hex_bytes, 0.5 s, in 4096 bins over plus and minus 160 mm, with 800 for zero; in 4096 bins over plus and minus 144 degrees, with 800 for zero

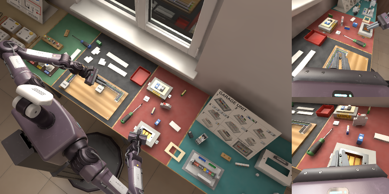R -26 1437 363, 18 65 74, 97 0 -23, 8. L -266 1341 648, 73 65 -19, -24 -1 -97, 8. Base. Camera 1508, 0 92 38, 100 -1 0

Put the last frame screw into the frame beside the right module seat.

7DF7F182D800800800F33800800800800800800F16800800800
